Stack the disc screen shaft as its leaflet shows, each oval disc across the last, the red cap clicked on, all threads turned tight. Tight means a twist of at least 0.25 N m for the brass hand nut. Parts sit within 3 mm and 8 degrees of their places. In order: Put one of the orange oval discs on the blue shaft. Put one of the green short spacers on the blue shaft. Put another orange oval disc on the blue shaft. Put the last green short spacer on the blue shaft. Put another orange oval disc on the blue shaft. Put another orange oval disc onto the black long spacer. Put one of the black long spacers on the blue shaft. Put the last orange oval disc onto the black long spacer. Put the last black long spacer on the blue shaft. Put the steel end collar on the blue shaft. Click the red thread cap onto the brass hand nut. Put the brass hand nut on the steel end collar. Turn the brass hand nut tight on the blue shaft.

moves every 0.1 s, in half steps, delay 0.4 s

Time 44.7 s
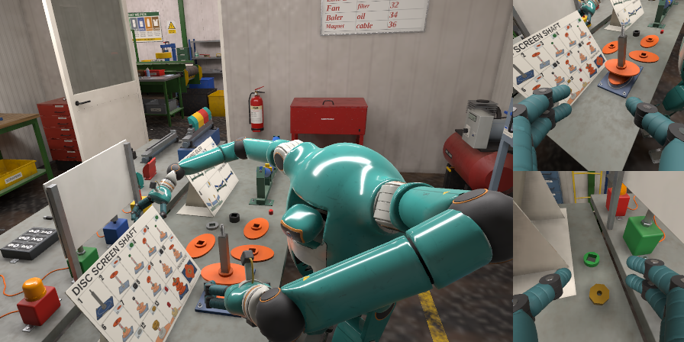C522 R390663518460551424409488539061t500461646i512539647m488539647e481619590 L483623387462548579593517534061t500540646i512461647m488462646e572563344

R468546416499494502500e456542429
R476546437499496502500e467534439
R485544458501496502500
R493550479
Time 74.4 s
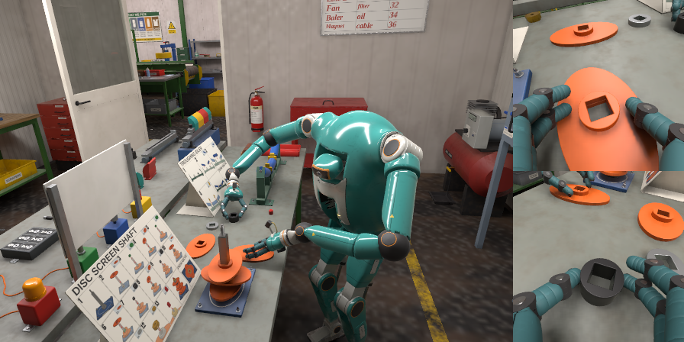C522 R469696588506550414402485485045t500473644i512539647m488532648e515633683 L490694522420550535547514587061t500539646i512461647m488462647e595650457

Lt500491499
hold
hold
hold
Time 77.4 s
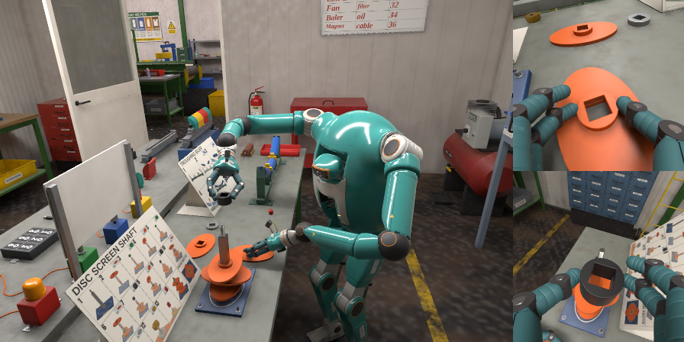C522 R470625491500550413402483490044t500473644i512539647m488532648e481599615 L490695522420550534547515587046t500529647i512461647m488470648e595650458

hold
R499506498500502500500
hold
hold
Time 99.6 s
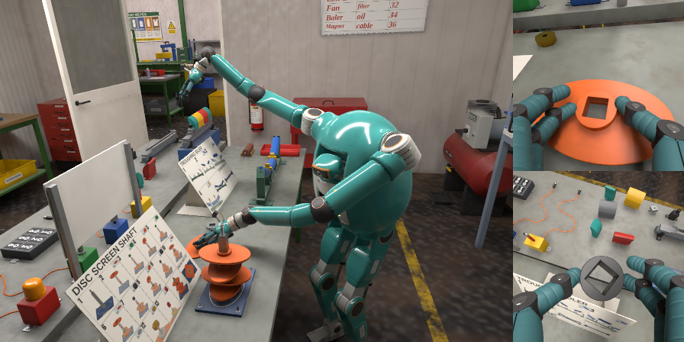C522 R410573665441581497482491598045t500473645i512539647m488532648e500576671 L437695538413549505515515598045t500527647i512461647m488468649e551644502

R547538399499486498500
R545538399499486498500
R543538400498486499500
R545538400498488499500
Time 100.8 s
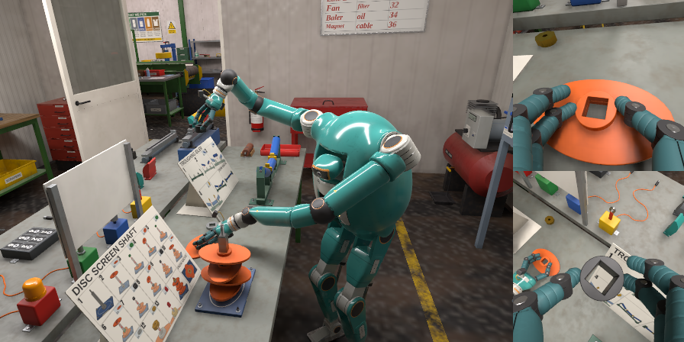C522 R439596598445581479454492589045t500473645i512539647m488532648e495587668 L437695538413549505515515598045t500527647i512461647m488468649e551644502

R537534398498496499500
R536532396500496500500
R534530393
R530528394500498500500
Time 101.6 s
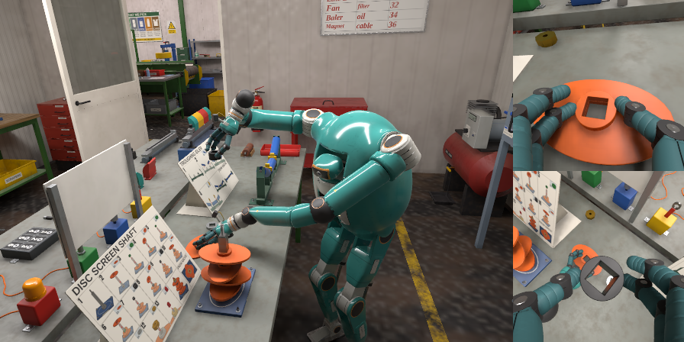C522 R458610553447581476449492586045t500473645i512539647m488532648e481595631 L437695538413549505514515598045t500527647i512461647m488468649e551644502

R514520385
R511520387
R509518386
R507518386498500499500
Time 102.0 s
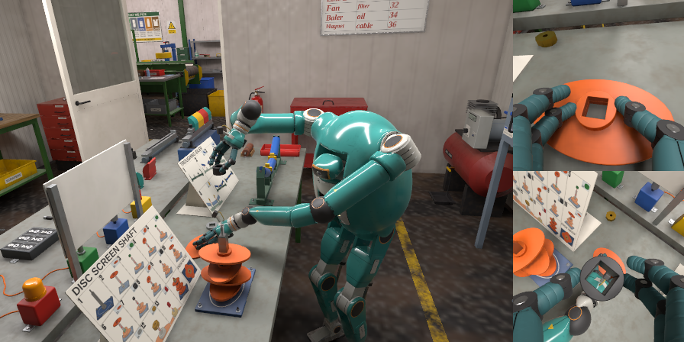C522 R463616528447581475449492585045t500473645i512539647m488532648e482596608 L437695538413549505514515598045t500527647i512461647m488468649e551643502

R507518386
R509518386
R509518396
R507516410
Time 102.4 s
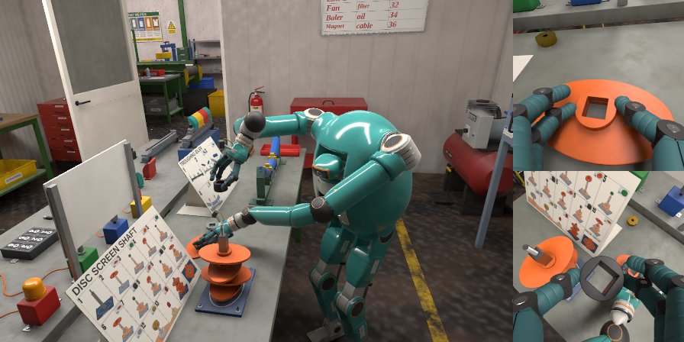C522 R466620503447581475448492585045t500473645i512539647m488532648e489596585 L437695538413549505514515598045t500527647i512461647m488468649e551643502

R503518438
R501522467
R497518489
hold
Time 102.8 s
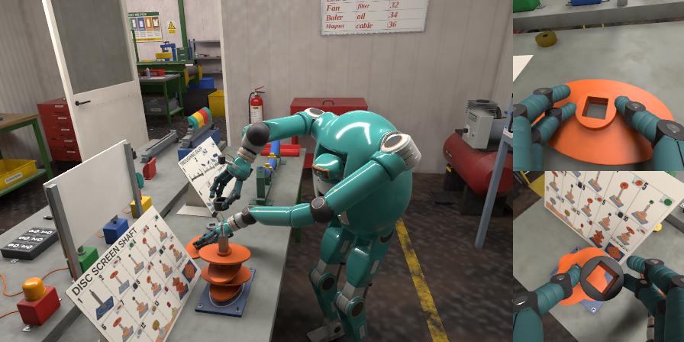C522 R468624480447581476449492585045t500473645i512539647m488532648e505593564 L437695538413549505515515598045t500527647i512461647m488468649e551644502

hold
R494516498
R492534500502502499500
R496544499504502499500
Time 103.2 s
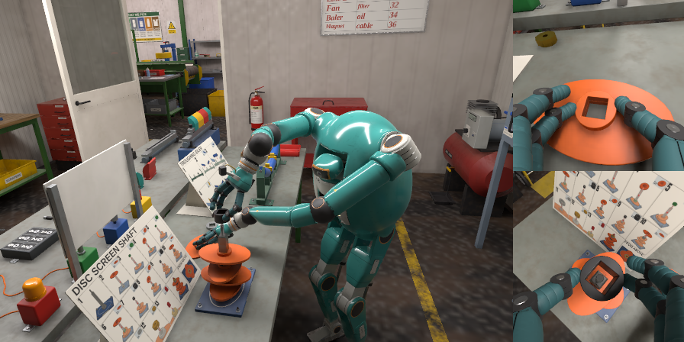C522 R468628473447581475448492585045t500473645i512539647m488532648e509594561 L437695538413549505515515598045t500527647i512461647m488468649e551644502

R498542499504502499500
R500536500504502501500
R498530499
R499526498
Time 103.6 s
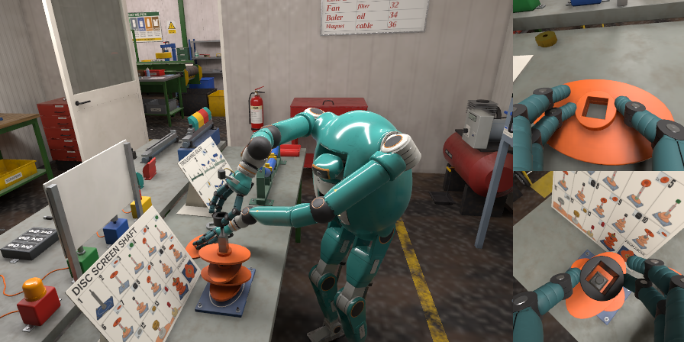C522 R467632473447581476449492586045t500473645i512539647m488532648e510597560 L437695538413549505515515598045t500527647i512461647m488468649e551643502

R500526500501500498500
R500530500
R498536499
R498544499
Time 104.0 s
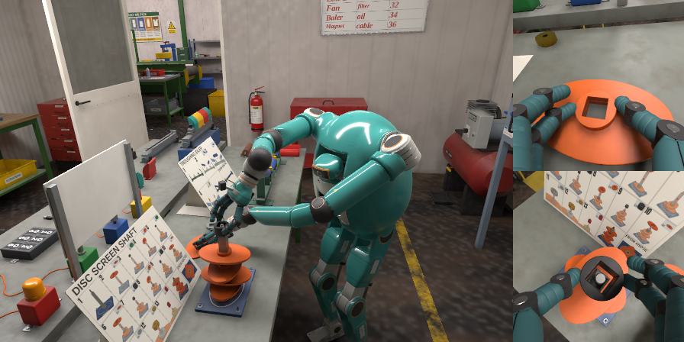C522 R467640473446582478450490586045t500473645i512539647m488532648e511600559 L437695538413549505515515598045t500527647i512461647m488468649e551644502

R498548501e499520502
R496542501e500514500
R496530499
R496518501
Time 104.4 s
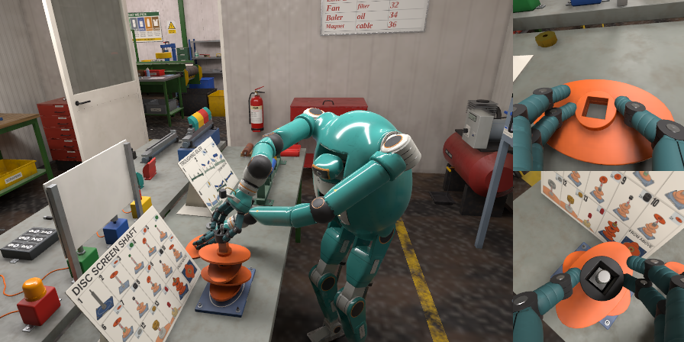C522 R468647473447582479450490586045t500473645i512539647m488532648e511605559 L437695538413549505515515598045t500527647i512461647m488468649e551643502

hold
hold
Rt500498500m500489498
R496502501t500499500m500496500
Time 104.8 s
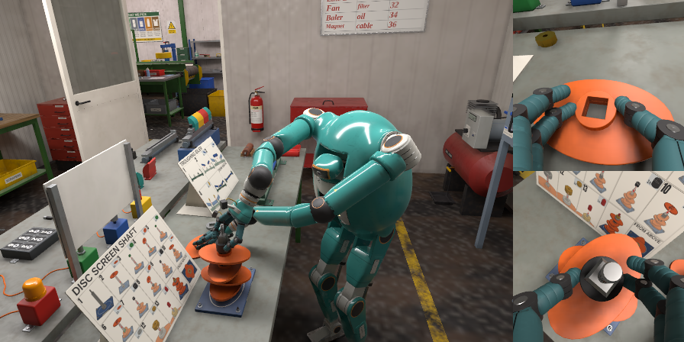C522 R468655473447582479450490586045t500473645i512539647m488532648e511607559 L437695538413549505515515598045t500527647i512461647m488468649e551643502

Ri500501500m500501500
R499496498t500501500i500503500m500504500
R498480499t500499500i500504500m500505500
R498462499t500497500i500505500m500505500
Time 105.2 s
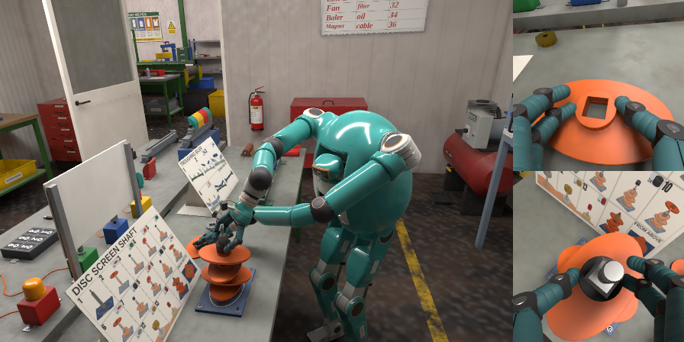C522 R468655474447582479450490586047t500470645i512539647m488530648e511607559 L437695538413549505515515598045t500527647i512461647m488468649e551643502

R499450502t500486500i500510500m500511499
R499442504i500507500m500509499
R498442508i500503500m500506499
R497442512i500497500
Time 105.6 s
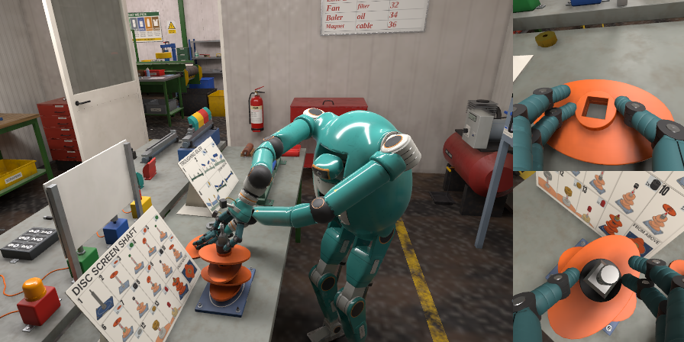C522 R467650473447582479450490586052t500470645i512542647m488535648e511605559 L437695538413549505515515598045t500527647i512461647m488468649e551644502

R493438523500496500500i500494500m500500499
R491436539500492500500
R486446558500490500500e441482562
R481458574500490500500e434490577
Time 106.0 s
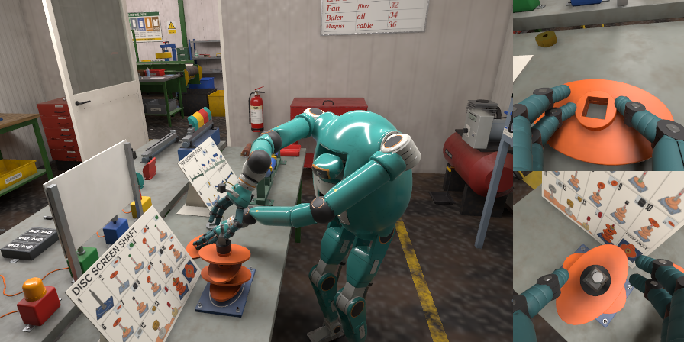C522 R467637475447582479450490586071t500457645i512548647m488543647e509599561 L437695538413549505515515598045t500527647i512461647m488468649e551644502

R478472593500486500500e431506597
R474482607500484500500e432516614
R472486615500482500500e441516620
R471494617501480498500e454518626
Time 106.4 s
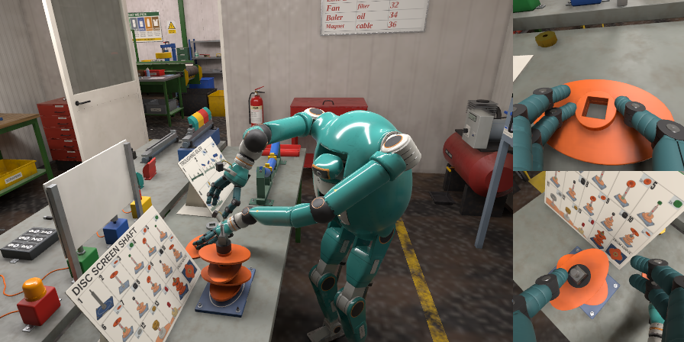C522 R464625487448582475444490582069t500457645i512543647m488543647e496595574 L437695538413549505515515598045t500527647i512461647m488468649e551643502

R471498618501480498500e466518628
R471500617501480498500e478516629 L501504498
R473512611501480498500 L501486496
R475520601500480500500 L502466494e495480474
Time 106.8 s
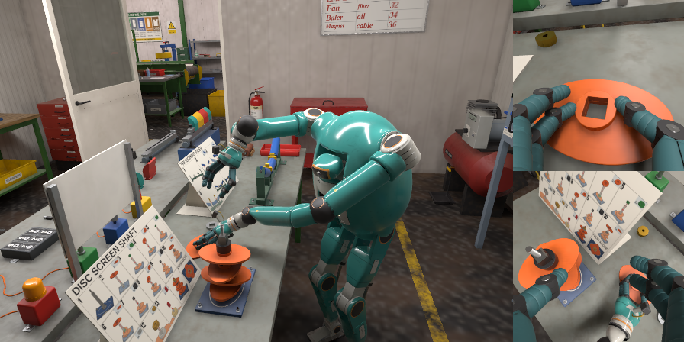C522 R459622511452581467433490574069t500457645i512543647m488543646e483599600 L437695538413549505515515598045t500527647i512461647m488468649e551644502

R478532592500480500500 L502444492e494472463
R480546586500480500500 L508434488e498470456
R481566582501480498500 L516424473500498500500e502466440
R483576576501480498500 L522408460e508458429
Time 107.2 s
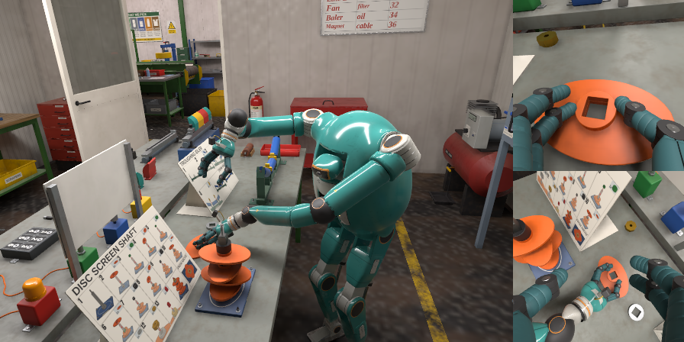C522 R453624535458581460423491563069t500457645i512543647m488543646e480604628 L438691537413550505514515598045t500527647i512461647m488468649e551642499

R483590568500480500500 L526406451500498500500e513456425
R484598558500480500500 L527404447500496500500e516452430
R487608554500480500500 L530406444e519450433
R486606550498482499500 L530402444500496500500e520446437
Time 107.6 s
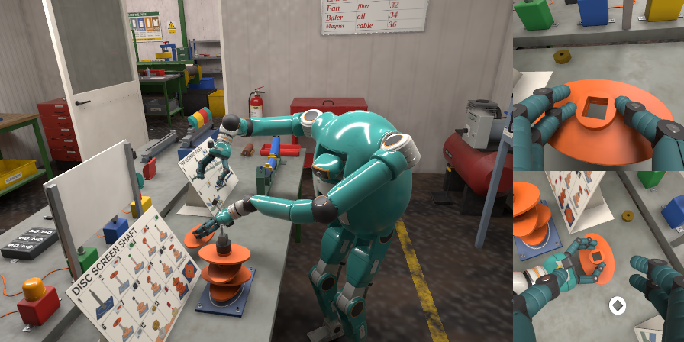C522 R450637553465581454414491550069t500457645i512543647m488543646e486610650 L441674532413549504513515598045t500527647i512461647m488468649e551634486

R489608547498484499500 L530408444e523446442
R489610545500484500500 L531408442500496500500e526446445
R490598537500488500500 L532410438500496500500e531446449
R492590527500490500500 L535420435501496498500e538450448
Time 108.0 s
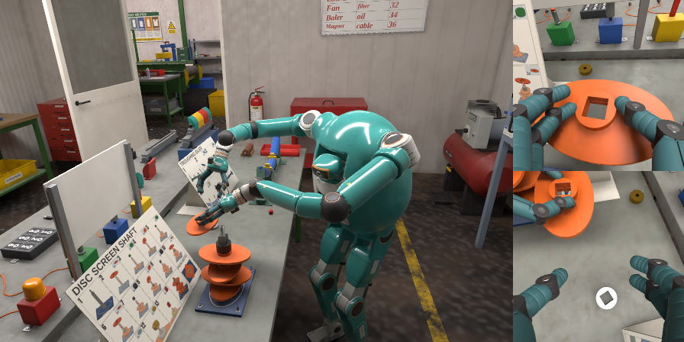C522 R447659565472581449407491537069t500457645i512543647m488543646e493617663 L447653520413549502510515598045t500527647i512461647m488468649e556623471

R496570515 L536430433500496500500e541454451
R498548506 L535446435e544464456
R500524500 L533458435500498500500e547470459
R500510500 L534472433500498500500e550478462
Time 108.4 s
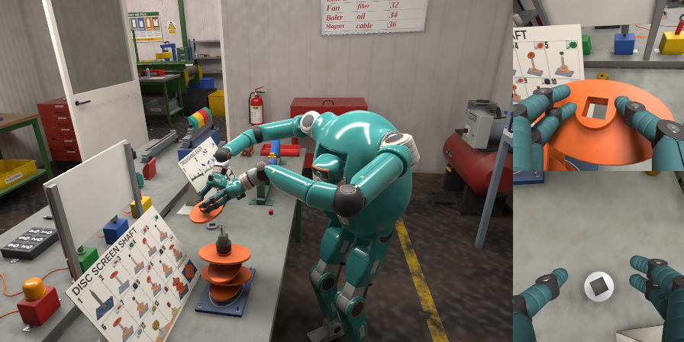C522 R445681574478581446404492527069t500457645i512543647m488543646e498625668 L455634507413549499508515599045t500527647i512461647m488468649e563612460

L536488431500498500500e556486464
L539496428500496500500e560490463
R502500501 L539502430e561492467
L535508437e555494474
